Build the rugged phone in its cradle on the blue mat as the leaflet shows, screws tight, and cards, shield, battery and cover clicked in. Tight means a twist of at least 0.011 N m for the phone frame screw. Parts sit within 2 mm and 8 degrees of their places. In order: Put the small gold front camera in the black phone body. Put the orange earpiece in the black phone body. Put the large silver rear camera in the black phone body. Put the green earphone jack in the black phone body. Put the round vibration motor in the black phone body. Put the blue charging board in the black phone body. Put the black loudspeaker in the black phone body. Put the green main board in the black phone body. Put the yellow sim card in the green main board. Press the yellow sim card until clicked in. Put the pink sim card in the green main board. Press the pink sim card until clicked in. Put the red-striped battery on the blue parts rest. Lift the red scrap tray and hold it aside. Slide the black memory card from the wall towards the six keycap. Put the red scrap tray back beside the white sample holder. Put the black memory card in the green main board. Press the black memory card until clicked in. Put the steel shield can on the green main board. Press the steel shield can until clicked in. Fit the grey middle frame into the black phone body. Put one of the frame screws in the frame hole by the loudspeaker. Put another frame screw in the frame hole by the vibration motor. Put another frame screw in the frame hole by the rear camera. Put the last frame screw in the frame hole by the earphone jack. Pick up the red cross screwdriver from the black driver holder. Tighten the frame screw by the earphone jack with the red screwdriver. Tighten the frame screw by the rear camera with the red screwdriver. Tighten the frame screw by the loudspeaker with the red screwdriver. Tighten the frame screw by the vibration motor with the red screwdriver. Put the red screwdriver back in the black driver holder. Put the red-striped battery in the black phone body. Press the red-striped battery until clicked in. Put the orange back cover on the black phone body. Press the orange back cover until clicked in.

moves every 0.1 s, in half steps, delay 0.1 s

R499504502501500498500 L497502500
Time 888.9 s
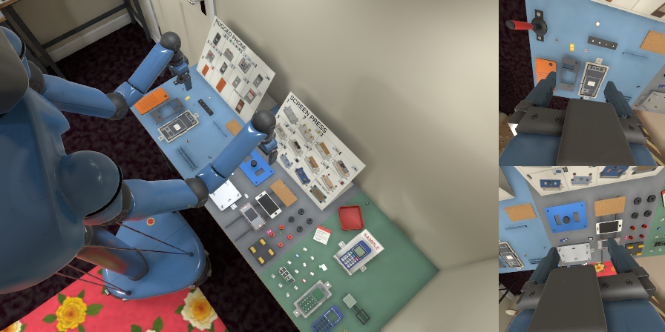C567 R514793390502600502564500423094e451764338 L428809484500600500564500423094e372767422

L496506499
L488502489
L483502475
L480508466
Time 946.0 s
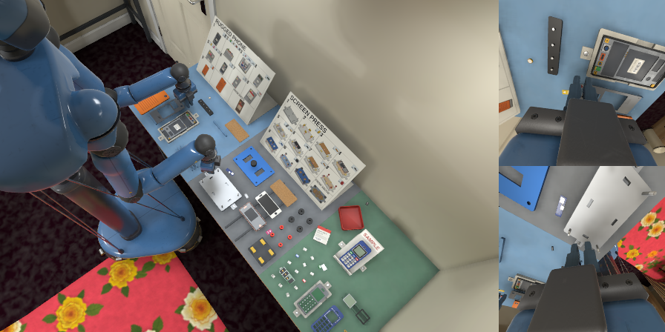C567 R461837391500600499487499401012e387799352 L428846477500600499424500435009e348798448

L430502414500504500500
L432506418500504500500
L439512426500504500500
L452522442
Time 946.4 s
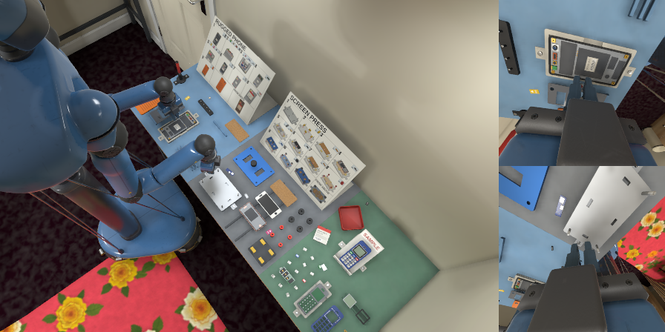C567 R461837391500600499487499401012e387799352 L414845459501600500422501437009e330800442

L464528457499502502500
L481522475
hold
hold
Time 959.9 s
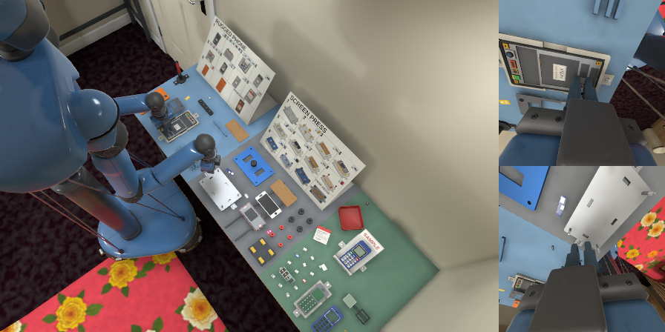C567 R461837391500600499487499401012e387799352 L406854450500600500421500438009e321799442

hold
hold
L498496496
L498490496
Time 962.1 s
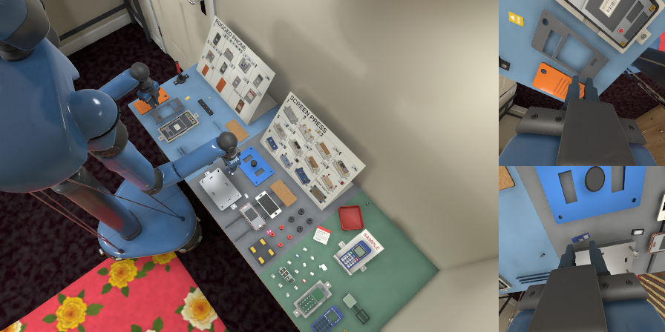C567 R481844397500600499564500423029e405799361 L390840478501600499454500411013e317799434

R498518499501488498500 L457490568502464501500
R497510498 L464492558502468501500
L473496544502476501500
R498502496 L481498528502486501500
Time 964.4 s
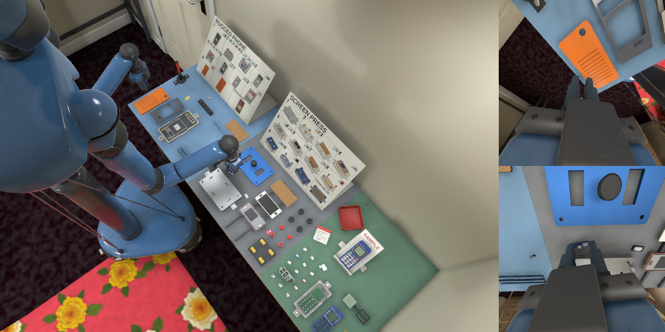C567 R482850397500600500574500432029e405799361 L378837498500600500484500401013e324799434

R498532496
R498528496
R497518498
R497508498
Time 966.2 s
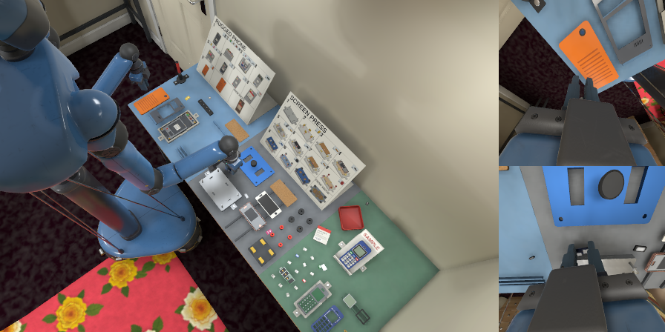C567 R481849398500600499573499432023e404800361 L378837498500600500484500401013e324799434

R437450537
R421472546500504500500
R412490552500506500500
R411500554502504501500
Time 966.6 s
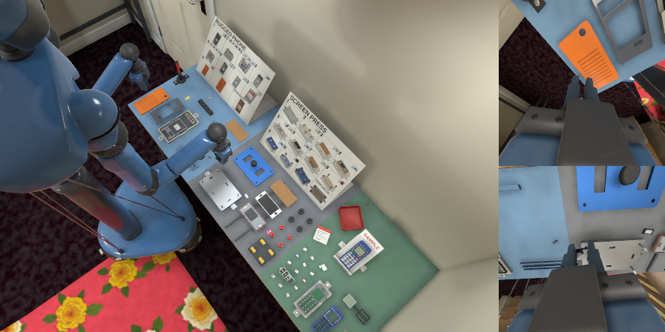C567 R469838405501600499571499430023e399800359 L378837498500600500484500401013e324799434

R411504554502504501500
R410504555502506501500
R410504555
R409504557500504500500
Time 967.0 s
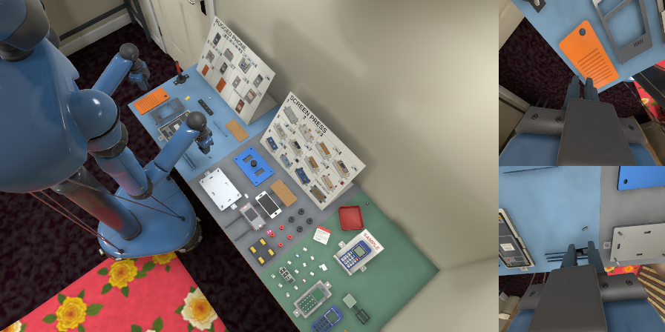C567 R450837417501600500568499427023e395800355 L378837498500600500484500401013e324799434

R409504557500506500500
R409506557501506503500
R409506557501504503500
R409506557502504501500
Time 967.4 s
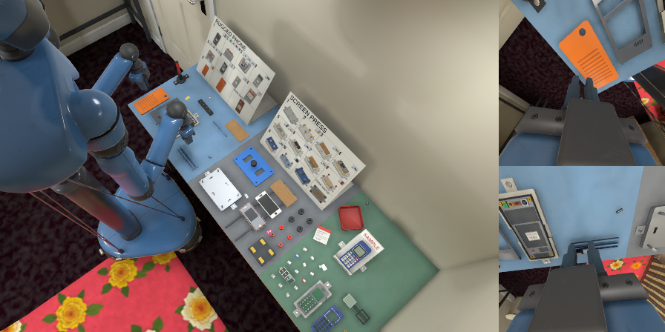C567 R431837429501600499565499424023e396800355 L378837498500600500484500401013e324799434

R410512555502506501500
R421528550
R434544540500504500500
R456552526
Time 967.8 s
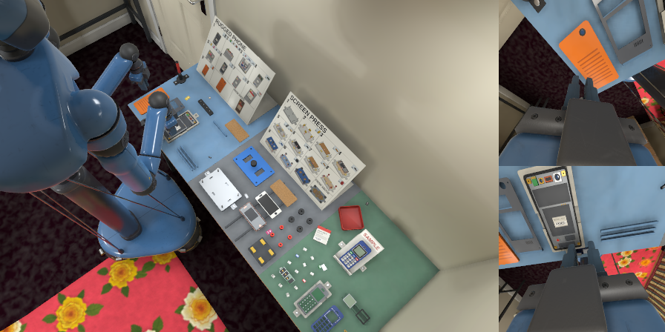C567 R413840441501600499563499422023e397800360 L378837498500600500484500401013e324799434

R476550511
R489538502
R496526499
R496514499
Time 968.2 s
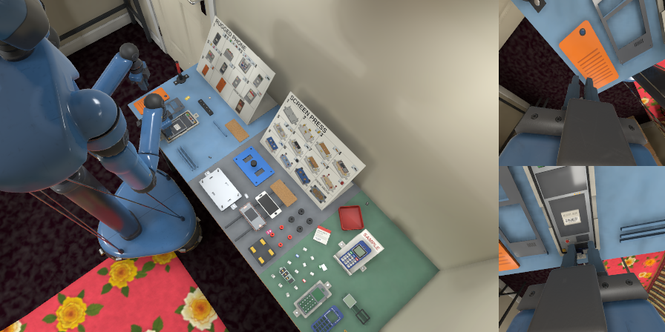C567 R407850444501600499562499421023e397800361 L378837498500600500484500401013e324799434

hold
hold
hold
hold
hold
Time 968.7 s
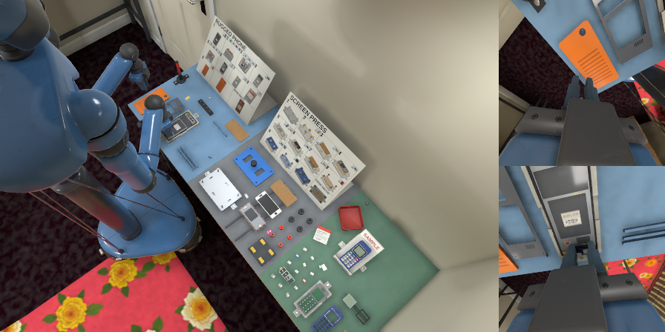C567 R407851444501600500562499421023e397800361 L378837498500600500484500401013e324799434

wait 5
R497506498
R496512499
R496514499
R496512499502500501500
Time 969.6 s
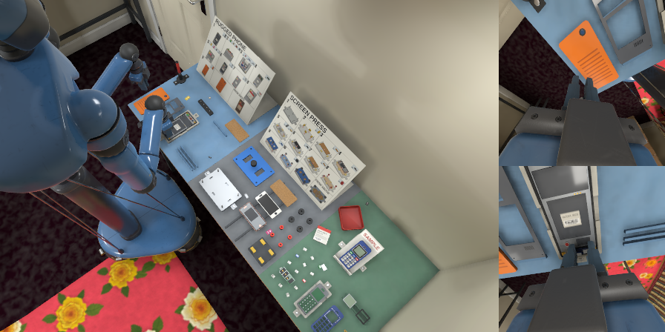C567 R407853444501600499562499421023e397800361 L378837498500600500484500401013e324799434

hold
R497502498500500500504
hold
hold
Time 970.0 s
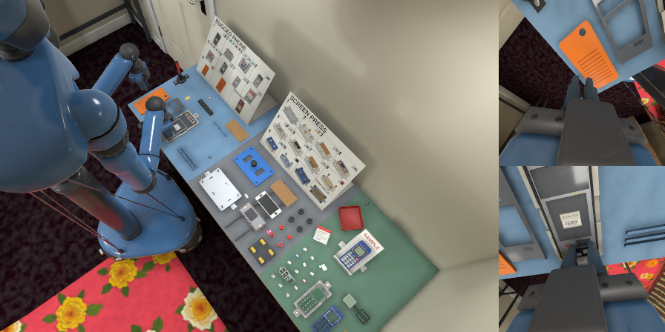C567 R407853444500600500562500421023e397800361 L378837498500600500484500401013e324799434

hold
hold
R496496499
R497490498
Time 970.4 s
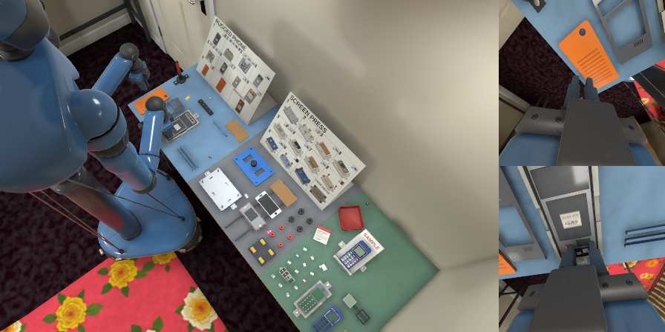C567 R407853444500600500562500421027e397800361 L378837498500600500484500401013e324799434

R497488498
R497490498
hold
R496500499
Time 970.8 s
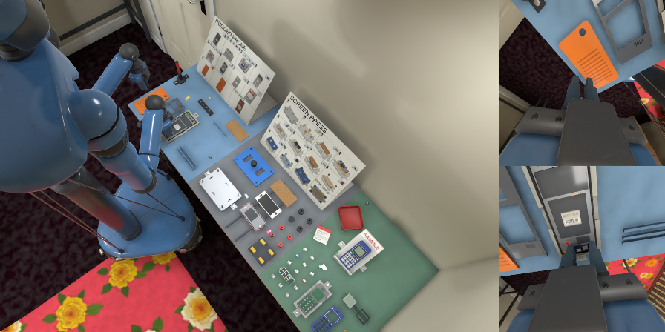C567 R407850444500600500562500421027e397800361 L378837498500600500484500401013e324799434

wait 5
R496502499
hold
hold
hold
R497484498
R498466496500500500505
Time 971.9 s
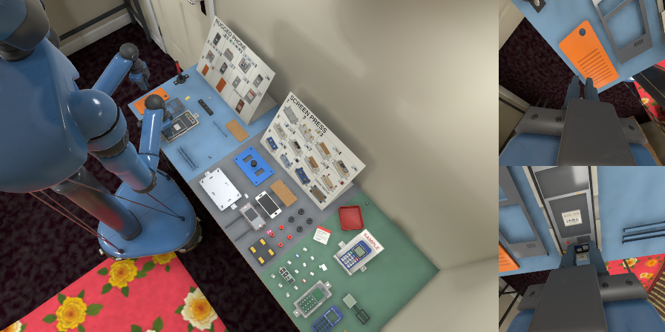C567 R407850445500600500562500421027e397800361 L378837498500600500484500401013e324799434

R512456486
R529454471
R548466453498502499500
R566482438
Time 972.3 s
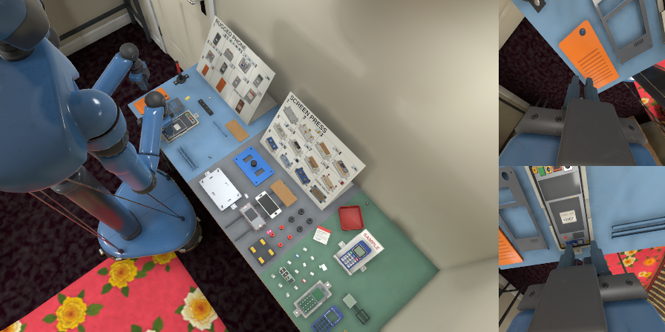C567 R410841442500600500562500421032e397800360 L378837498500600500484500401013e324799434

R574494432500504500500
R576500430
R576502430498504499500
R577504431499504497500
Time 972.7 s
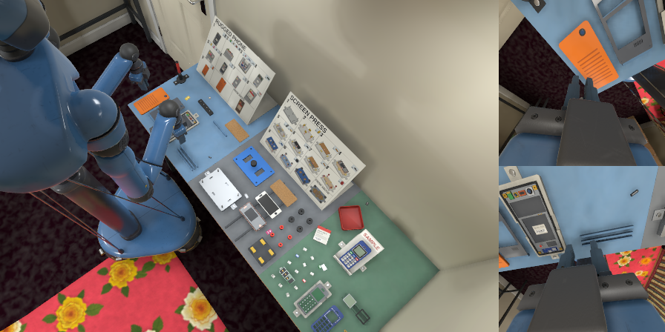C567 R427838428499600500560501420032e395800352 L378837498500600500484500401013e324799434

R577504431499504497500
R578504430498504499500
R578504430498504499500
R578504430499504497500
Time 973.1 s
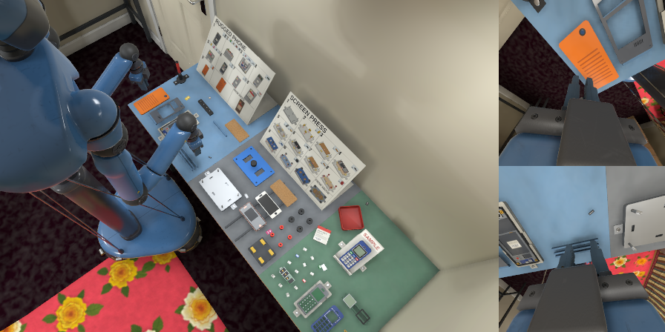C567 R445838413499600500557500418032e390799350 L378837498500600500484500401013e324799434

R580504431499504497500
R580504431498504499500
R579504428498504499500
R581502429500504500500
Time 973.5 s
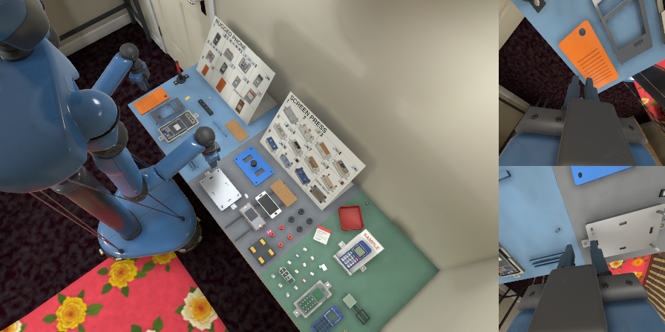C567 R462838399499600500555500416032e392800354 L378837498500600500484500401013e324799434

R581502429500504500500
R581504429499504497500
R581504429499504497500
R578506430498504499500
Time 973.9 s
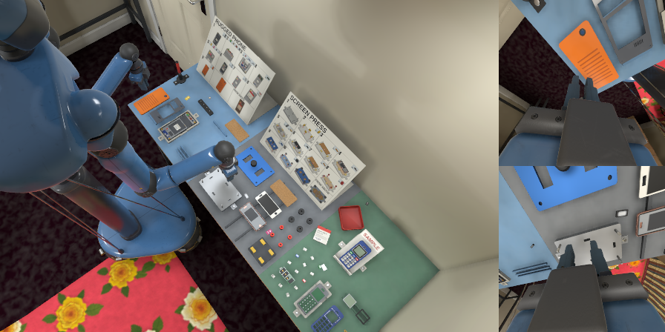C567 R480838384499600501552501415032e401800359 L378837498500600500484500401013e324799434

R573512434498504499500
R565522442
R538538465
R512548486
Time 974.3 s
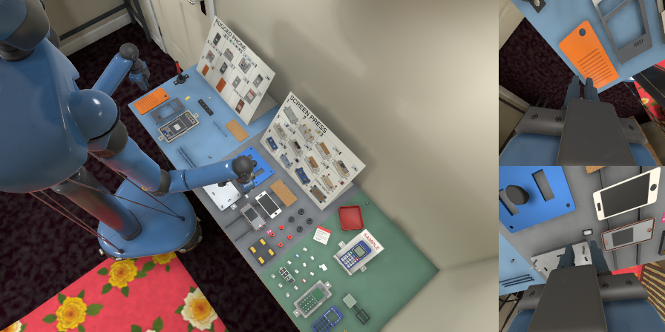C567 R497841370500600500550500414032e414798359 L378837498500600500484500401013e324799434

R499540497
R497524498
R497512498
hold
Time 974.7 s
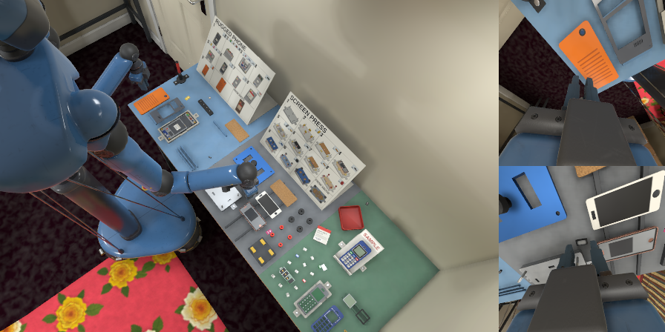C567 R498849369500600500550500414032e414798359 L378837498500600500484500401013e324799434

hold
hold
hold
hold
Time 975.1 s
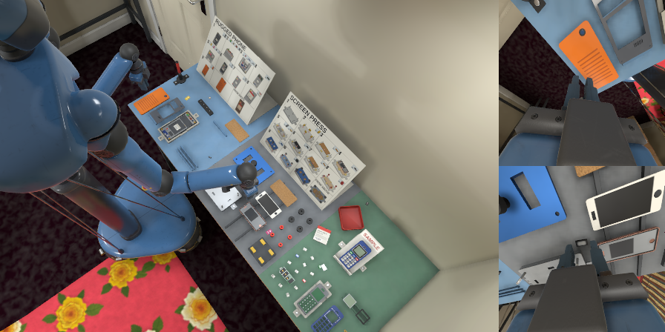C567 R498849369500600500550500414032e414798359 L378837498500600500484500401013e324799434

R499502497
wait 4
R497500498
hold
hold
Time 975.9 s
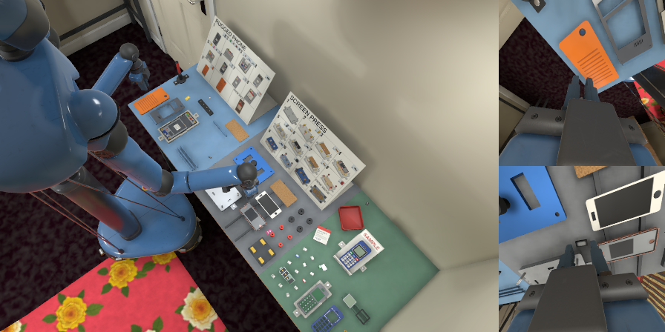C567 R499849369500600500550500414032e414798359 L378837498500600500484500401013e324799434

hold
R499508497500502500500
R498516499
R497524501500502500500
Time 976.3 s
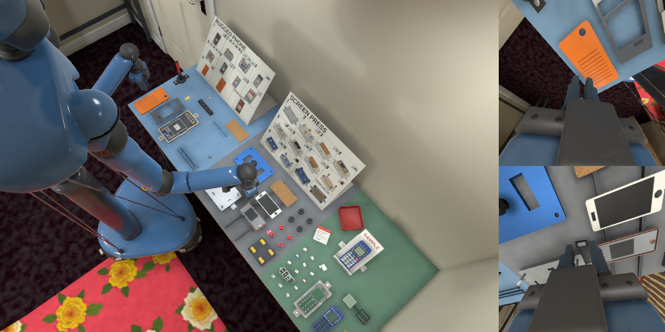C567 R499850369500600500549500413032e414798359 L378837498500600500484500401013e324799434

R496530499
R497526498
R498518496
R498510496
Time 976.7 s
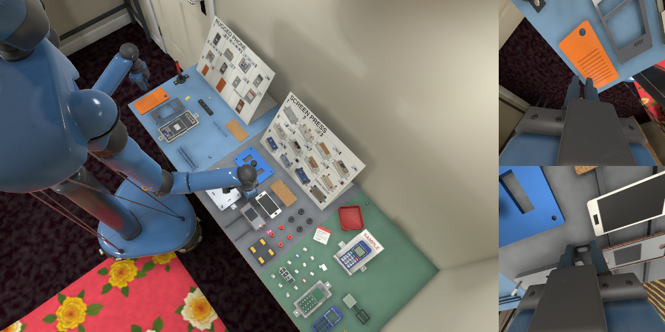C567 R499856369500600500549500413032e414798359 L378837498500600500484500401013e324799434

hold
hold
R498500499500500500492
hold
hold
